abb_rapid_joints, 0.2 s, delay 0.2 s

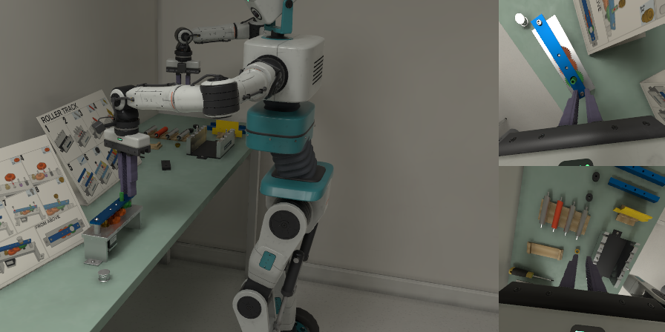R joints 106 50 -109 87 -79 84 -68, 515 -310 184, 0 0 -100, -98 -22 0, 20. L joints 20 92 -29 111 89 -81 91, 349 469 117, 0 0 -100, 95 -32 0, 16. Torso joints 390. Base. Camera -357 1781 719, 25 -91 -33, -96 -28 4
T_ROB_R: MoveAbsJ [106.2,49.6,-108.8,86.8,-79.1,84.3,-67.6], vmax, fine, tool0;
T_ROB_R: g_MoveTo 19.9;
T_ROB_L: MoveAbsJ [19.7,92.4,-28.5,110.8,89.0,-81.2,91.0], vmax, fine, tool0;
T_ROB_L: g_MoveTo 15.8;
Set_torso [389.8];
Set_base [0.0,0.0,0.0];

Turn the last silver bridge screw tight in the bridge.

T_ROB_L: MoveAbsJ [19.5,92.6,-28.5,110.7,89.4,-81.0,141.7], vmax, fine, tool0;
